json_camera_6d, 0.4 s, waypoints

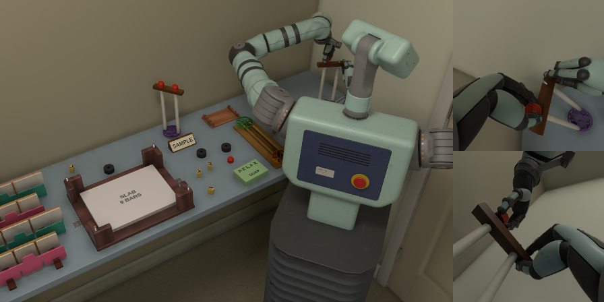R 446 -331 1934, -8 -65 75, 0 -75 -66, 1, tips 13 29 104, 14 48 106, 5 37 53. L 376 -346 1909, 0 75 66, -50 57 -65, 15, tips 13 -24 104, 20 -50 105, 5 -53 105. Base. Camera 1221, 0 -75 -66
{"right": {"position": [0.446, -0.331, 1.934], "rotation": [-0.997, 0.054, -0.062, 0.000, -0.754, -0.656], "gripper": 0.001, "thumb": [0.013, 0.029, 0.104], "index": [0.014, 0.048, 0.106], "middle": [0.005, 0.037, 0.053]}, "left": {"position": [0.376, -0.346, 1.909], "rotation": [0.867, 0.332, -0.371, -0.498, 0.572, -0.652], "gripper": 0.015, "thumb": [0.013, -0.024, 0.104], "index": [0.020, -0.050, 0.105], "middle": [0.005, -0.053, 0.105]}, "base": [0.000, 0.000, 0.000]}

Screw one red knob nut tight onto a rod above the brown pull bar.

{"right": {"position": [0.445, -0.330, 1.934], "rotation": [-0.997, 0.049, -0.067, 0.007, -0.758, -0.652], "gripper": 0.000, "thumb": [0.016, 0.059, 0.089], "index": [0.020, 0.015, 0.086], "middle": [0.005, 0.037, 0.053]}, "left": {"position": [0.376, -0.343, 1.911], "rotation": [0.667, 0.494, -0.558, -0.745, 0.439, -0.502], "gripper": 0.000, "thumb": [0.013, -0.038, 0.100], "index": [0.019, -0.045, 0.104], "middle": [0.005, -0.046, 0.102]}, "base": [0.000, 0.000, -0.001]}
